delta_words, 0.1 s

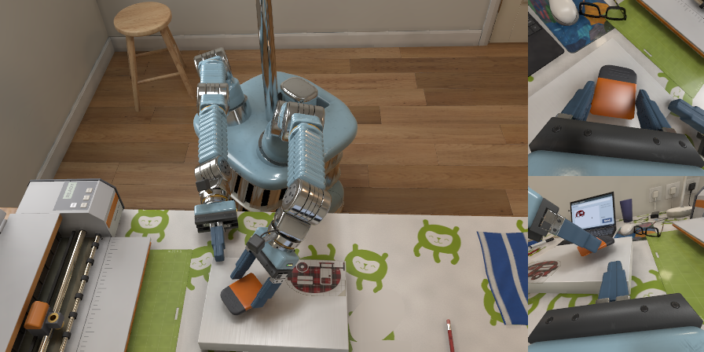R -167 927 618, 11 11 -99, -99 0 -11, 0. L -97 903 518, -56 75 -36, -55 0 83, 69. Camera 976, -5 74 67, 100 7 0

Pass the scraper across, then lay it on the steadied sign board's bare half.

R down 8 tipaway 1 L down 15 near 2 tipaway 0 close 6
